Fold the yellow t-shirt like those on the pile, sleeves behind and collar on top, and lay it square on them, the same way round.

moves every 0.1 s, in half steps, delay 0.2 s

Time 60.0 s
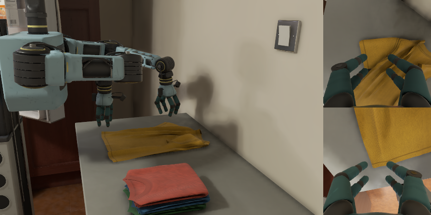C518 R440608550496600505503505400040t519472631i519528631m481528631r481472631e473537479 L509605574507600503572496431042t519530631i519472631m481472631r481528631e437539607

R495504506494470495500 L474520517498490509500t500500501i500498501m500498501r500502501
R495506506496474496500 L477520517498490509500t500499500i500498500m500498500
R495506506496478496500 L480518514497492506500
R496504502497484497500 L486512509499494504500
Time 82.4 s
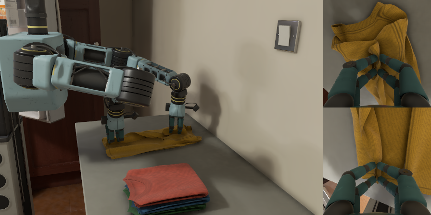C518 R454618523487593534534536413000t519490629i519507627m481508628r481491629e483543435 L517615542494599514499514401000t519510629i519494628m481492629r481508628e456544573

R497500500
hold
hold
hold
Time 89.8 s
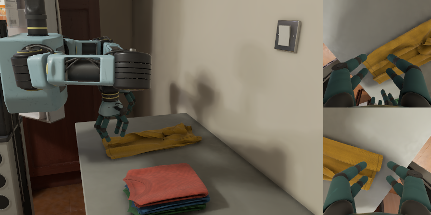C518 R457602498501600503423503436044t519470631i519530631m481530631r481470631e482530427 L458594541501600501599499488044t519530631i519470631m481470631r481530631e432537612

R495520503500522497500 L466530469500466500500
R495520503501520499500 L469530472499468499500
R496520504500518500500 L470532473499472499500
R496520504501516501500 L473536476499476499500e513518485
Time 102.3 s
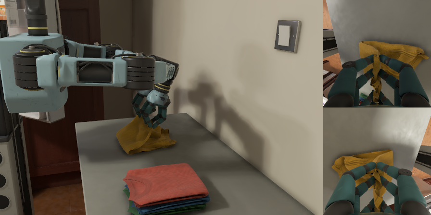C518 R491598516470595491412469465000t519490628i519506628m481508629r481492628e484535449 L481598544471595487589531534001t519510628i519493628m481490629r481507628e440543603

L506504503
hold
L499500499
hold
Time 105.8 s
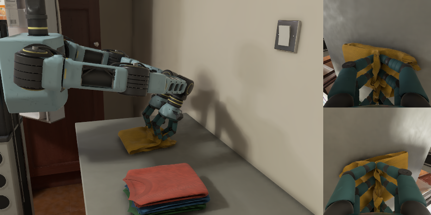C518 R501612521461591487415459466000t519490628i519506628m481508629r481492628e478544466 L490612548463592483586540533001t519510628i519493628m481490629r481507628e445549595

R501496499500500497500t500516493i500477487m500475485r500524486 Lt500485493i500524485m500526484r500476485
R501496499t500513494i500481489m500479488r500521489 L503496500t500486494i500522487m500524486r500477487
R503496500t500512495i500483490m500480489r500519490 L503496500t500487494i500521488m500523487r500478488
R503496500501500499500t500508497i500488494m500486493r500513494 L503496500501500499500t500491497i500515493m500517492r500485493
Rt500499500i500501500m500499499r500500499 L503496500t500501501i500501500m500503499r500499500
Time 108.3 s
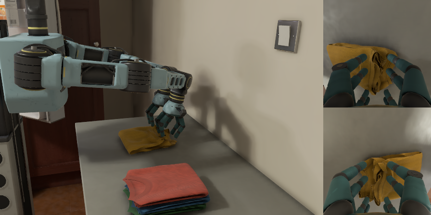C518 R509610524479598495409479464044t519470631i519530631m481530631r481470631e480541463 L499610551482598490591521535044t519530632i519470632m481470631r481530631e444546597

R501466499504500490500 L500466500504500490500
R499460499504500490500 L499460499505500491500
R496460496505500491500 L494458497505500491500
R490460493505502491500 L488460495504500490500e494476513
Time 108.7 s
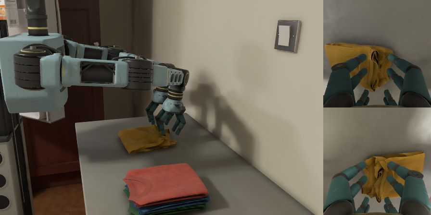C518 R510606524487599497408487463045t519469631i519531631m481530631r481469631e482537458 L499606552489599493592513536045t519531632i519469632m481470631r481531631e443544600

R477460490504502490500 L477460490504500490500
R465460485504500490500 L467460486504500490500
R454462480504500490500e506466457 L455462481504500490500
R446464476504500490500 L446466479504500490500
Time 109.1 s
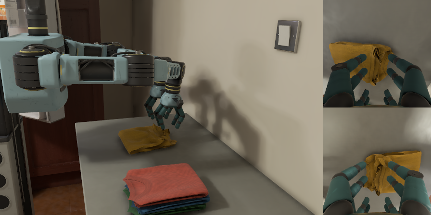C518 R509600524492600500407493464046t519469631i519531631m481530631r481469631e483533454 L498600551494600495593507536045t519531632i519469632m481469631r481531631e442541602

R442470475504500490500 L443472476504500490500
R442476475505500491500 L443476476505500491500
R446486479505500491500 L446484479505500491500
R451494480504500493500 L451492480504500493500
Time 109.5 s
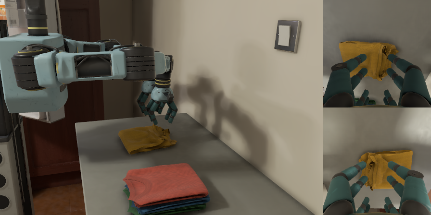C518 R501594520499600502407500464046t519469631i519531631m481530631r481469631e484528445 L490594548501600497593500536045t519531632i519469632m481469631r481531631e438538606

R455498481502500491500 L454498480502500491500
R457500483502500491500 L457500483502500491500
R459500482502500491500 L457502483502500491500
R459502482504500493500 L461502484504500493500
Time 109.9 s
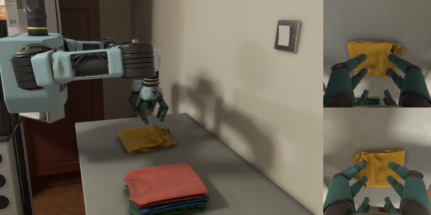C518 R492592517505600505407507464046t519469631i519531631m481530631r481469631e483525438 L481592544507600500593493536045t519531632i519469632m481469631r481531631e435537609

R461502484504500493500 L461504484504500493500
R462504485503500494500 L464504484504500493500
R464506486503500494500 L465506485503500494500
R467508486503500494500 L468506488503500494500
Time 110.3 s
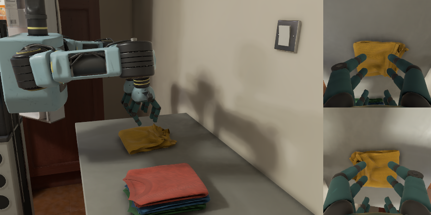C518 R485593514510599507407512464046t519469631i519531631m481530631r481469631e483524435 L475593542512599502592488536045t519531632i519469632m481469631r481531631e434538610

R469508486503500494500 L470508489503500494500
R472508489503500494500 L472508489503500494500
hold
R490502496
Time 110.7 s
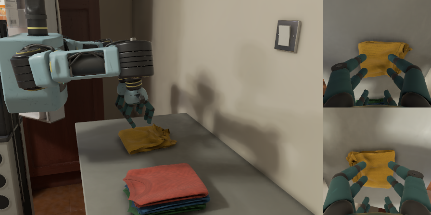C518 R480594512514599508408516464046t519469631i519531631m481530631r481469631e483524434 L470594540516599503592484536045t519531632i519469632m481469631r481531631e434538610

hold
hold
R493506496t500501500i500498500m500499500r500502500 L491506498t500499500i500501500m500501500r500499500
R486514495i500499500r500501500 L484512494i500502500
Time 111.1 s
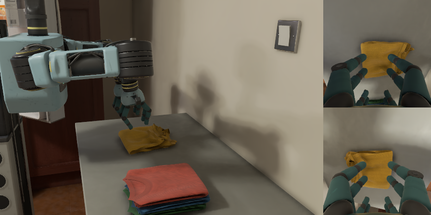C518 R478595512515598509408517465046t519469631i519531631m481530631r481469631e483524433 L468595539517598504592483536045t519531632i519469632m481469631r481531631e434539610

R480520493499500501500t500505499i500492499m500493499r500508499 L477520493t500495499i500507499m500507499r500493499
R477524493t500503500i500497500m500497500r500503500 L475524491499500501500t500497500i500503500m500503500r500497500
R477526493t500507499i500489498m500489498r500511498 L474526493t500493498i500510498m500510498r500491498
R476528494t500502500i500499500m500498500r500501500 L474528493t500498500i500501500m500502500r500498500e500508497
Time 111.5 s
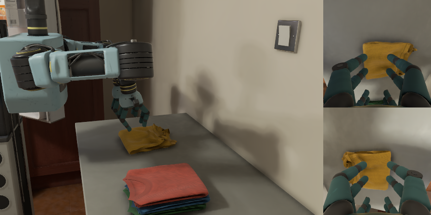C518 R476598511515599508408517464038t519472631i519526631m481527630r481474631e483525434 L465598539517598504592483536038t519527631i519473631m481473631r481527631e434540610

R476530494t500505499i500491498m500492498r500508498 L477530493t500495499i500507499m500507499r500493499
R478532494499500501500t500499501i500501501m500502501r500498501e502510510 L478532494500500503500t500501501i500500501m500499501r500501501
R483532492t500502500i500496500m500497500r500504500 L481532494t500497499i500505499m500505499r500496499
R487532494t500499501i500504501m500503501r500497501 L484532494t500501501i500498501m500498501r500502501
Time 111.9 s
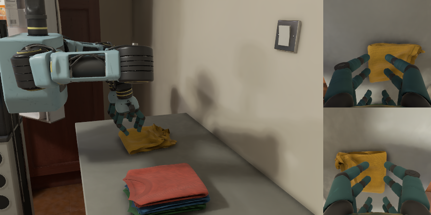C518 R473602510514599508408517464029t519476630i519521630m481522630r481479630e483527434 L462602538516599503592483536030t519524631i519478631m481478630r481523630e434541609

R488532495500500503500m500502501 L488530495i500498500
R490530496 L490530496499500501500
R493528496 L494528497
R494526497 L494526497499500501500m500499500
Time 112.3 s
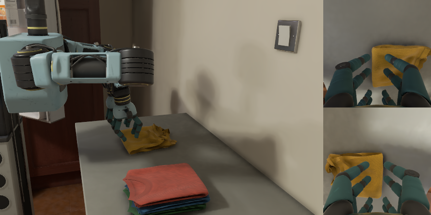C518 R470608509513599508408515464032t519476631i519523631m481523631r481477631e484530435 L459608537515599503592485536031t519524631i519477631m481477631r481524631e434545609

R496522499499500501500 L494522497
R496518499 L496518499
R499512499 L499512499
R499506499
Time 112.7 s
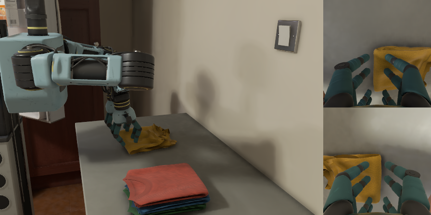C518 R470612509512599507408514464033t519475631i519524631m481524631r481476631e484532436 L459612537514599503592486536032t519524632i519476631m481476631r481524631e434547609

hold
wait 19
R499504499 L499504499499500501500
R499510499 L499510499
R500514500500500503500 L500514500500500503500
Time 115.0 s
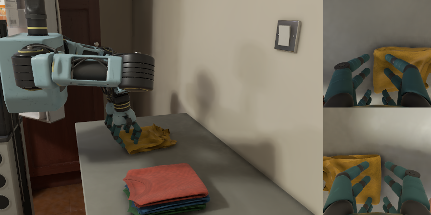C518 R470613509512599507408514464033t519475631i519524631m481524631r481476631e484533436 L459613537514599503592486536032t519524632i519476631m481476631r481524631e434547608

R500516500 L501516499500500503500i500499500
R501518501500500503500 L501518499
R500520503 L501520499499500501500
R500520503499500501500 L500520500499500501500
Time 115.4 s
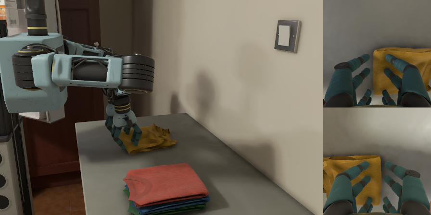C518 R470616509511599507407513464033t519475631i519524631m481524631r481476631e484534437 L459616537513599502592487536032t519524632i519476631m481476631r481524631e434549608

R499520501499500501500 L501520499499500501500
R499518501 L501518499499500501500
R500516500500500503500 L501516499t500500499
L499512499500500503500r500501500
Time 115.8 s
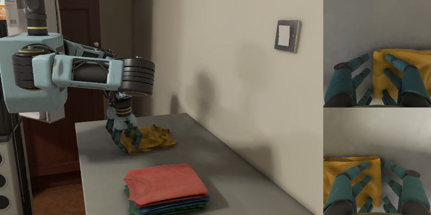C518 R470619510510599506407511464033t519475631i519524631m481524631r481476631e484537438 L460619537512599502592489536033t519524631i519475631m481476631r481524631e434550608

Rt500501500m500499500 Lt500499500i500501500m500501500r500499500
R500502500t500506498i500492498m500491498r500508498 L500508500t500494499i500507498m500508498r500493498
R501502501t500512496i500483495m500482494r500517495 L503508500t500488497i500517495m500517494r500483495
R501502501t500519493i500472489m500472488r500527489 L503508500t500481493i500527489m500528488r500473489
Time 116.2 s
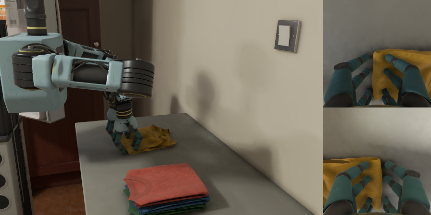C518 R470621510509599507407511464033t519476631i519524631m481524631r481477630e484537438 L460620536511599502592489536033t519524630i519476631m481476631r481523631e434550608

R503502500t500520492i500470485m500470485r500531485 L501506501t500479491i500530485m500530484r500469485
R503502500t500516494i500477488m500477488r500524488 L501506501t500483494i500523488m500524488
Rt500511496i500484493m500481491r500520491 Li500519490m500521489r500478489
R503502500 L501506501t500485494i500520489m500522488r500477488
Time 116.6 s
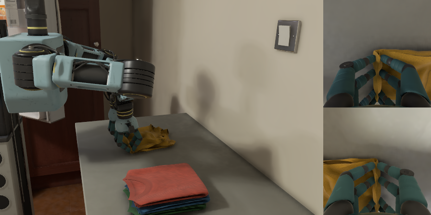C518 R471621510509599507407511464001t519489627i519506626m481509627r481490626e484537438 L461620537511599502593489536005t519512627i519492626m481491626r481510627e434550607

R504502501t500513495i500482491m500478489r500522489 L503506503t500485494i500522489m500523488r500476488
Rt500515494i500480489m500476487r500524487 Lt500484493i500522488m500523487r500475487
R504502501t500516493i500479488m500475486r500524486 L504506504i500523487
R506504503t500516492i500478487m500474485r500525485 L506508503t500484493m500525486r500475486
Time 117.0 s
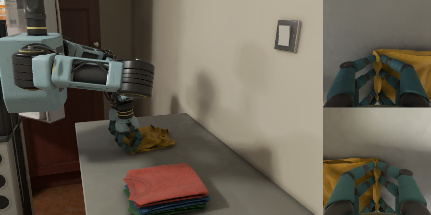C518 R471621510509599507407510464001t519489628i519506627m481509628r481491628e484537438 L461620537511599502593489536004t519511628i519491627m481491627r481510627e434550607

R506504503t500517492i500477486r500526485 L506508503
Rm500474484
Li500524486
Rm500473484 Lt500484492
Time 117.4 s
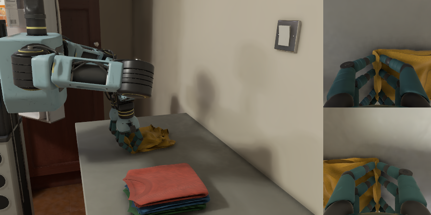C518 R472621511509599507407510464001t519490628i519507627m481509628r481491628e484537438 L462620537511599501593489536004t519511628i519491627m481491628r481510628e434550607

hold
hold
hold
Rr500526484
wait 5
R503500500 L501504501
R503494500499500501500 L501498501
R503486500 L503490503499500501500
R501480501 L503484503r500474485
R500474500499500501500 L501476501499500501500m500525485
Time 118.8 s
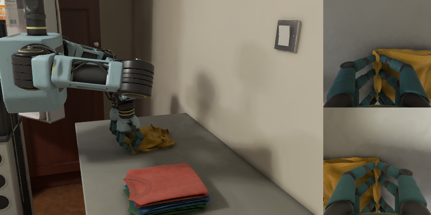C518 R473620511508599506407510464001t519490628i519507627m481509628r481491628e484537438 L462620537511599501593490536004t519511628i519491627m481491628r481510628e434550608

R500470500 L500472500500500503500
R500468500499500501500 L500468500
R501466501e501478499 L501464501500500503500
R504462501499500501500e500476497 L504462501e500490503
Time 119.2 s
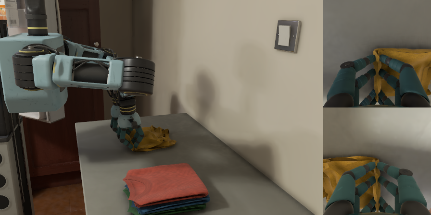C518 R473617511507600506407509464000t519490628i519507627m481509629r481491628e484535437 L462617537510600501593491536004t519511628i519491628m481491628r481510628e434549608

R506458503497500503500e500476497 L506458503499500501500e503476503
R506454503499500504500e498478496 L506456503497500503500e503472503
R507452504499500504500 L506452503499500504500
R510448504497500506500 L510446504497500506500
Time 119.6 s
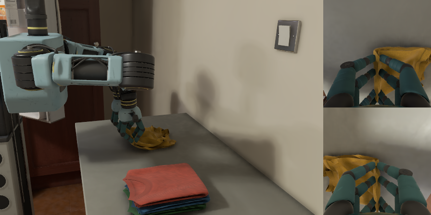C518 R474610511506600505407508464000t519490628i519507627m481509629r481491628e484532437 L463611538508600500593492536004t519511628i519491628m481491628r481510628e434546609

R513444504497500506500 L513442504497500506500
R516438506497500506500 L516438506497500506500
R517434508497500506500i500476485 L517436508499500507500
R519432506496500507500 L520432507499500507500
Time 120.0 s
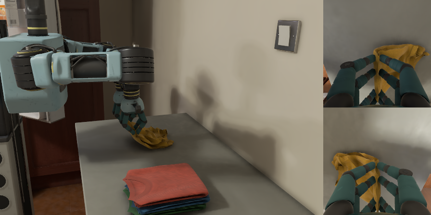C518 R476602512503600504407505464000t519490628i519507627m481509629r481491628e483528436 L465602538506600499593495536004t519511628i519491628m481491628r481509628e434541610

R517430508498500509500 L519430506496500507500
R514428505499500507500 L514428505496500507500
R512428505497500506500 L510430504496500507500
R507430501497500506500m500473483 L506430503499500507500
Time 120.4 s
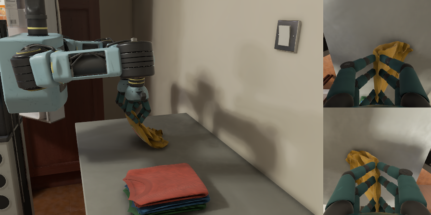C518 R479591513499600502407500464000t519490628i519507627m481509629r481491628e483524436 L468591540501600498593499536004t519511628i519491628m481491628r481509628e434537610

R503432500496498507500 L503432500499500507500t500484492m500526484
R500434500 L500432500497500506500
R499434499497500506500 L499434499497500506500
R497434500497500506500 L499434499497500506500
